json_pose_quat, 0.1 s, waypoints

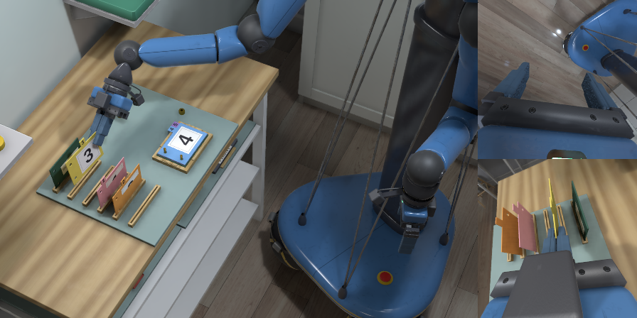R 683 -371 106, 73 35 -58, 36 -93 -11, 6. L 267 282 105, 3 -1 -100, -69 -72 -1, 94. Base. Camera 1164 850 1607, -38 -50 -78, -80 61 0
{"right": {"position": [0.683, -0.371, 0.106], "rotation": [0.132, -0.878, -0.137, -0.439], "gripper": 0.006}, "left": {"position": [0.267, 0.282, 0.105], "rotation": [0.000, -0.928, 0.373, -0.014], "gripper": 0.094}, "base": [0.000, 0.000, 0.000]}

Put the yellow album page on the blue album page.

{"right": {"position": [0.639, -0.374, 0.111], "rotation": [0.215, -0.882, -0.006, -0.419], "gripper": 0.000}}
